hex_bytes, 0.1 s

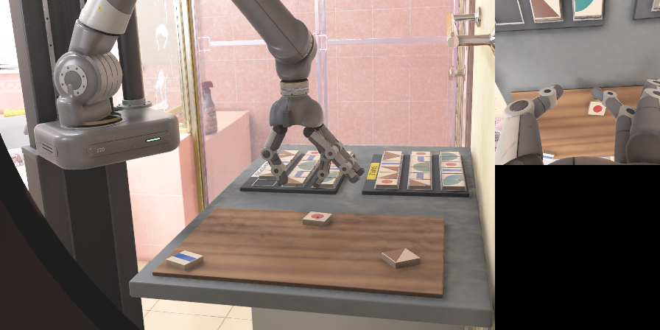R 88 395 1338, 2 100 0, 92 -2 -38, 52, tips 0 -39 176, 30 121 160, 0 36 179, -30 124 157. Base. Camera 472, -1 26 96, 100 6 0

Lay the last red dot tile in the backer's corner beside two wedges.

7248AA818800805812A8A800800800800800800800800800800800800800800800
